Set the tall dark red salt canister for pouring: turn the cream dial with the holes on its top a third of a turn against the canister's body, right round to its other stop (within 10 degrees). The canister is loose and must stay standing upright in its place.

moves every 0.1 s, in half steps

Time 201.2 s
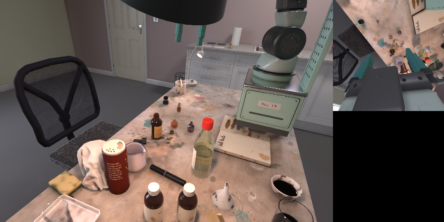C529 R523529443494600494575501433094e600434441

hold
R496502493501496501500
R490502482501490504500
R476506459502480510500
R460510433503468514500
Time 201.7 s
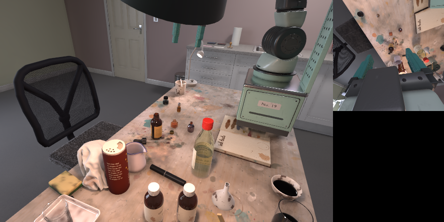C529 R521530439490599494580504440094e599434441

R451514416507462515500
R448516407509460517500
R448518407510460518500
R447520409511458517500
R448522407511458514500
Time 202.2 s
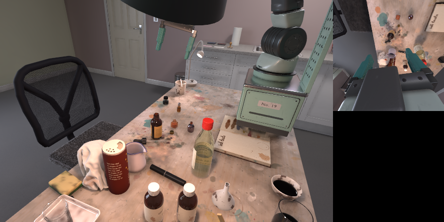C529 R505535412476597497595522478094e588437435

R450524409513462513500
R448526410516462513500
R447528409517460511500
R447530409518460510500
R450532409520460508500
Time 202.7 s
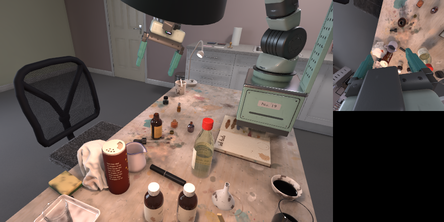C529 R491542388468595502593531518094e573445423

R452534414520462508500
R454536418521462507500
R454538421523462505500
R457538424524462504500
R460540430525464503500
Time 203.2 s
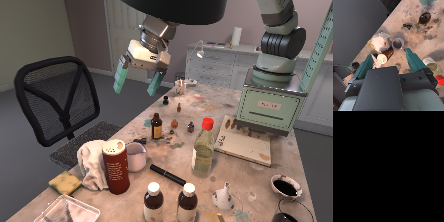C529 R480551368462592509580528553094e560460407

R463542433525464500500
R465542441525464497500
R467544442527462498500
R473542454525466497500
R478540459523470494500
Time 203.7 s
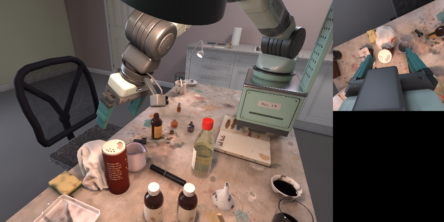C529 R471563352460590518557509581094e550481393

R484528476517480497500
R493520485510486498500
R496508493506492500500
hold
hold
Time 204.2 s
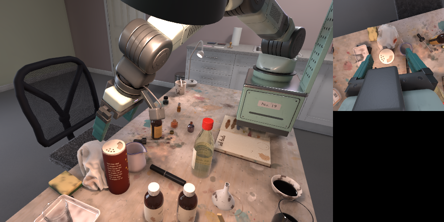C529 R469567348459589522547500588094e548490388

R500502500500500500496
R496508496
R491518494500500500487
R490530493
R489538492500500500494
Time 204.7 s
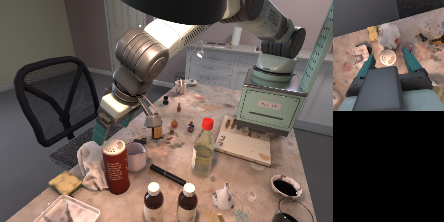C529 R467571347460589522547500588081e547494387

R491540492
R496534496
R499524499
R499516499
hold
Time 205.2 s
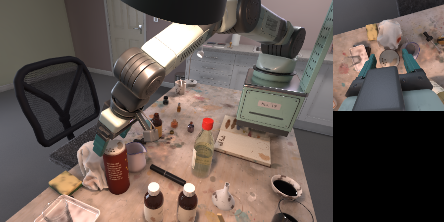C529 R466579346460589522548500588075e546501385

hold
hold
R500500500500500500495
hold
hold
R500500500500500500495
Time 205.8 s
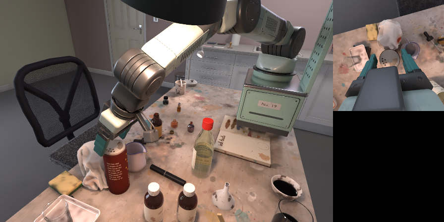C529 R466579346460589522548500588070e546501385

hold
R500500500500500500495
hold
R500500500500500500495
hold
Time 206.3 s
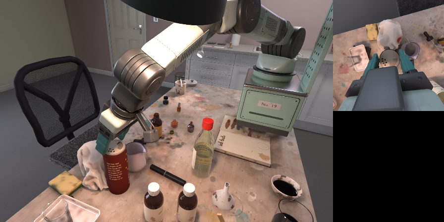C529 R466579346460589522548500588058e546501385

hold
R500500500500500500495
hold
hold
R500502500500496500500
R500504497500492500500
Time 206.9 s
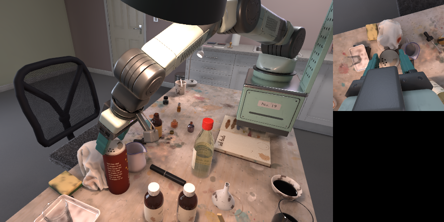C529 R466579346459589522547500589058e546501385

R500504497500484500500
R500504497499476499500
R500504497499468499500
R500504497500464500500e492470528
R501504496500462500500
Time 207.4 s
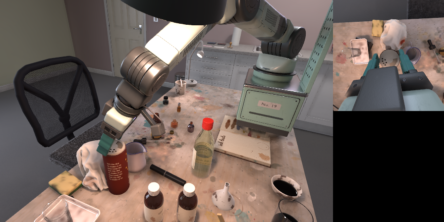C529 R465579345455589511524500597057e545494390

R500504497500462500500
R501504496500462500500
R501504496501464499500
R501504496500464497500
R500504497499462499500
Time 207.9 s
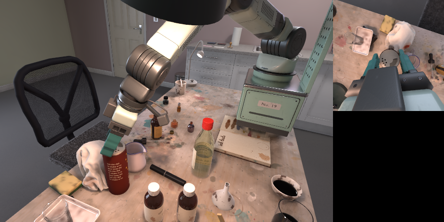C529 R465579344454589497493500600057e543489397

R501504496500462500500
R501504496500462500500
R501504496500462500500
R503506497500464500500
R503506497501462499500
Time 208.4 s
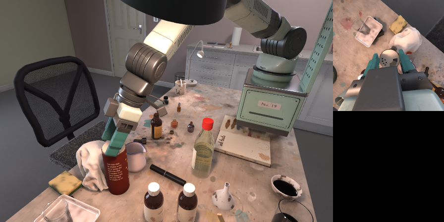C529 R466579342458588480456500590057e539487406

R503506497500462497500
R503506497499462499500
R504504499500462500500
R504506499501462499500
R503506497501462499500
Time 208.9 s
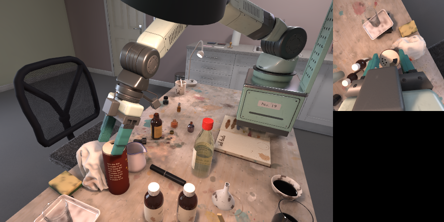C529 R466579342468589467428499569058e533492417

R504506499499462499500
R504506499499462499500
R504504499500464500500
R506504500501462499500
R506506500501462499500
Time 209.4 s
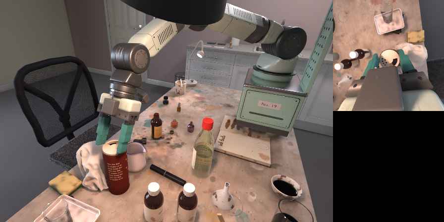C529 R467579341481589458409499541058e528501424

R504506499499462499500
R504506499499462499500
R506506500500462500500
R506506500501462499500
R504506501501464499500
